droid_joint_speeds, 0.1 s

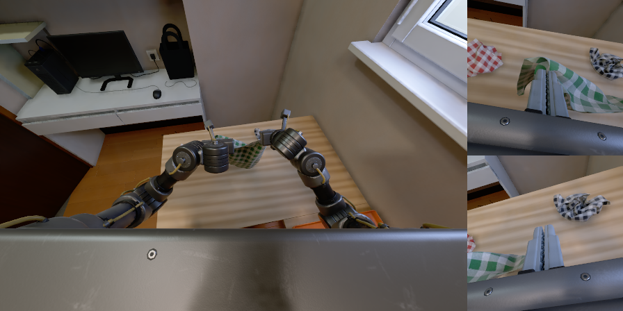R joints 17 15 -28 125 -17 -87 43, 548 -146 308, 76 9 -64, 12 -99 0, 2. L joints 28 8 -46 122 -44 -108 92, 504 60 308, 76 6 -65, 8 -100 0, 2. Torso joints 914. Base. Head 0 58. Camera 119 -1 815, 53 0 -85, 0 -100 0

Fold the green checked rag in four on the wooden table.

[-0.11, -0.14, 0.24, 0.00, 0.05, 0.03, -0.32, 0.96, -0.04, 0.04, 0.06, 0.06, 0.02, 0.01, -0.07, 0.96, 0.000, 0.000, 0.000, 0.00, 0.00, 0.00]
